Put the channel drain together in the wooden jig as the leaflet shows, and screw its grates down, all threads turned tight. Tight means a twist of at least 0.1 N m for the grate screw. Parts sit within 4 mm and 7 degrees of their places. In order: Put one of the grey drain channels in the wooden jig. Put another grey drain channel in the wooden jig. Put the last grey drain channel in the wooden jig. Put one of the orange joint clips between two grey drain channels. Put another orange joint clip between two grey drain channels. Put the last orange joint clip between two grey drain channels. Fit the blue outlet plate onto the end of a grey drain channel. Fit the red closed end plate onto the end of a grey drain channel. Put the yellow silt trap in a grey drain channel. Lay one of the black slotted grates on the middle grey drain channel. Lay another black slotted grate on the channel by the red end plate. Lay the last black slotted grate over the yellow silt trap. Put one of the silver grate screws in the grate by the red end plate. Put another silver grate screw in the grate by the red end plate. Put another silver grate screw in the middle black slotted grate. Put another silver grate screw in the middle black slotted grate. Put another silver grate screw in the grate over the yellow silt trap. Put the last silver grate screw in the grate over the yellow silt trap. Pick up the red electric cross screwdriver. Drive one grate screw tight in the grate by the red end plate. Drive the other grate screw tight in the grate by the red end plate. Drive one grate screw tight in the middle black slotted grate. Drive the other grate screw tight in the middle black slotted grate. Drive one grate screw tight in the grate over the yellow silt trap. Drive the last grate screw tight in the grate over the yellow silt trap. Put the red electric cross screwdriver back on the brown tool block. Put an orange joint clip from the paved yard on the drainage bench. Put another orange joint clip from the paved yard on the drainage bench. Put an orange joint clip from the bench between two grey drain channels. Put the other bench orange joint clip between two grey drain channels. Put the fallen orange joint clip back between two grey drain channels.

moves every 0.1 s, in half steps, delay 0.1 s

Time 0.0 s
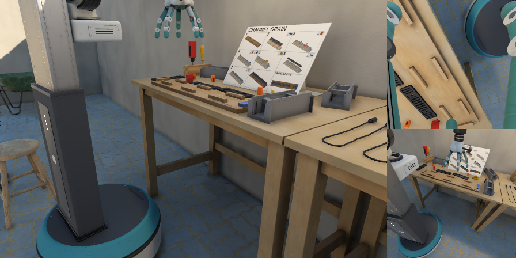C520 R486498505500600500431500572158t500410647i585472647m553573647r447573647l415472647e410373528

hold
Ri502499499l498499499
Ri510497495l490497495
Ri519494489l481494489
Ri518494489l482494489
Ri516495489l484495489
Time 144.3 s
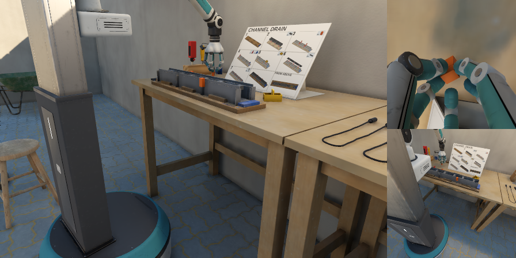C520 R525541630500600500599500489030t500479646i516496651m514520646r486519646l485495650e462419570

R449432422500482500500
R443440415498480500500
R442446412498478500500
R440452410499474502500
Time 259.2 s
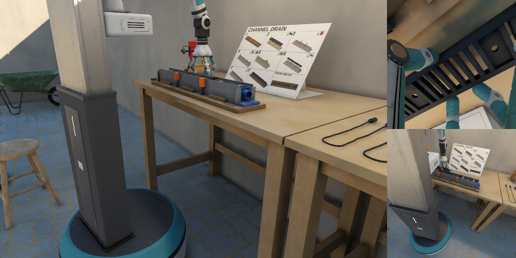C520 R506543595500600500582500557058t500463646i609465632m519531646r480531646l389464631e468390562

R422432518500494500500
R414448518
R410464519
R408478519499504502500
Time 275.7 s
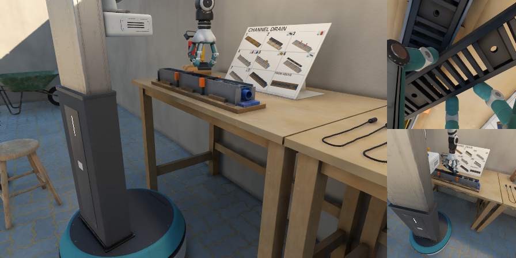C520 R513530548500600501599500511058t500463647i610464631m521531646r479530646l390464631e466378534

R549500409498472500500
R551498409498470500500
R551498409500470498500
R549498411500470498500
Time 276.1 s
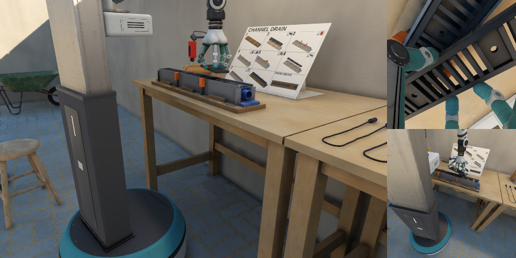C520 R524531528499600501594500533058t500463647i610464631m521531646r479530646l390464631e472381524

R548496413498470500500
R546496420498472500500
R536496437498478499500
R523494459498484499500
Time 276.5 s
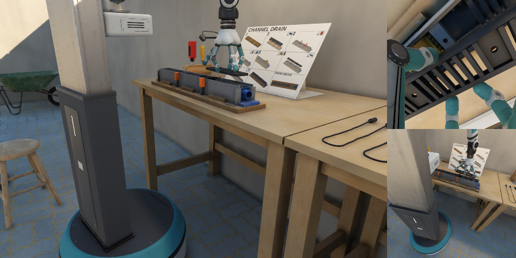C520 R533531511499600500586501552058t500463647i610464631m521531646r479530646l390464631e477384516

R510494481
R501494496500498500500
hold
hold
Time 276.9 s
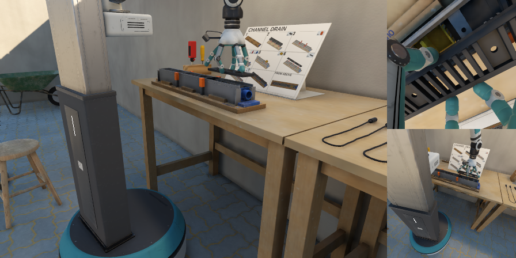C520 R535531508499600500584501555058t500463647i610464631m521531646r479530646l390464631e477385515

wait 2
R496494501
R494494501
hold
R496496501
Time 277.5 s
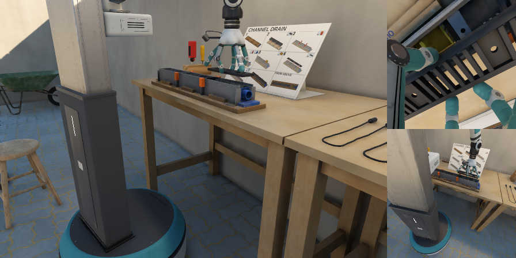C520 R535531508499600500584501555058t500463647i610464631m521531646r479530646l390464631e477385515

hold
R498494500
R496496493499500496500
R491502480497500488500
R488506468496500484500
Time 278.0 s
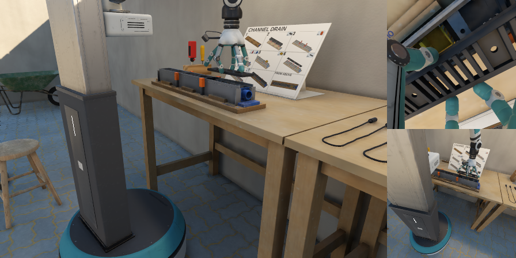C520 R534531508500600500584500555058t500463647i610464631m521531646r479530646l390464631e477385515

R487504464494500485500
R489504472495500487500
R493506487
R496506499
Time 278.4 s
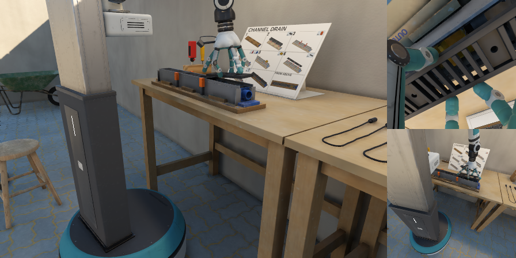C520 R532534501512599496583493555058t500463647i610464631m521531646r479530646l390464631e475384512

R498502500
R498500499
R496498499499500502500
R494496500497500505500
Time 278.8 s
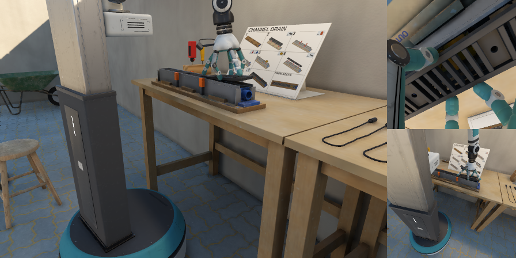C520 R532536501511599496583493555058t500463647i610464631m521531646r479530646l390464631e476384512

R496496501495500505500
R496498501496500507500
R499500502496500507500
R499500502
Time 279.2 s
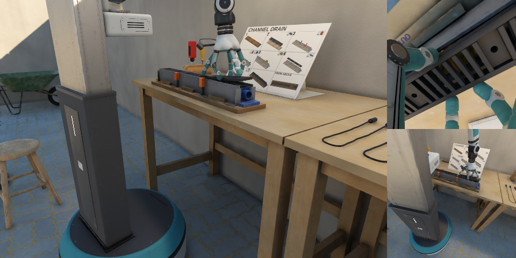C520 R532536501506600493583499555058t500463647i610464631m521531646r479530646l390464631e478386513

R499498502498500500500
R497498503
R498498500502500501500
hold
